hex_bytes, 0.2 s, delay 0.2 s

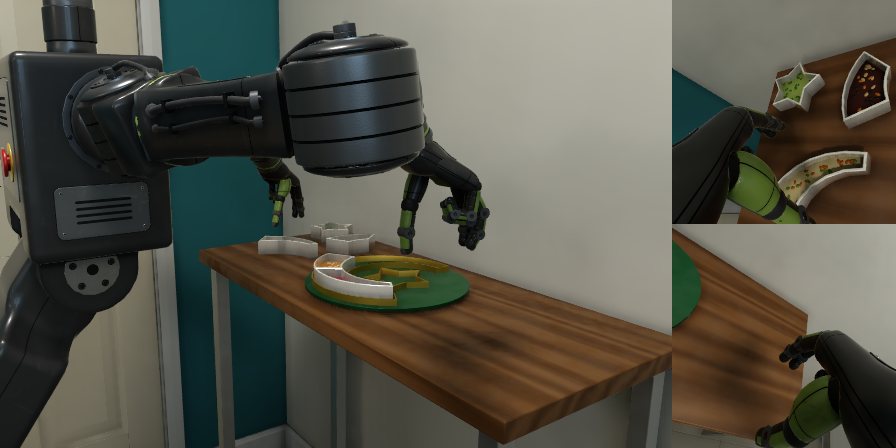R 135 188 775, -1 100 0, 92 1 39, 78, tips 15 0 125, 24 93 126, 7 93 126, -10 41 66, -21 39 60. L -113 274 1373, 0 100 -1, -37 -1 -93, 96, tips 15 12 123, 24 -105 124, 6 -106 125, -10 -40 66, -21 -39 60. Base. Camera 360, 0 21 98, 100 0 0

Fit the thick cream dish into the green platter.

8008008008008008003128008008008008008008008008008008008008008008007F98128F88008008003718017C38078008197FD800826801800800800800800800800800800
